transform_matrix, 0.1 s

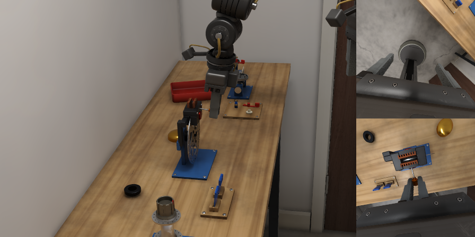R 603 -297 156, 12 -6 -99, -42 -91 0, 13. L 386 23 329, 0 0 -100, 0 -100 0, 110. Camera 895 896 719, -15 -89 -43, -98 19 -6
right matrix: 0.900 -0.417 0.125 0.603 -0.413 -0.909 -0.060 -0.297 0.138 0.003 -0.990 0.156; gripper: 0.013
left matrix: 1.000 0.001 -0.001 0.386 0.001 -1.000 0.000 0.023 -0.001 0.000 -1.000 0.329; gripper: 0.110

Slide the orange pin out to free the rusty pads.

right matrix: 0.899 -0.418 0.132 0.604 -0.413 -0.909 -0.063 -0.296 0.146 0.002 -0.989 0.155; gripper: 0.028
left matrix: 1.000 0.000 -0.001 0.386 0.000 -1.000 0.000 0.023 -0.001 0.000 -1.000 0.329
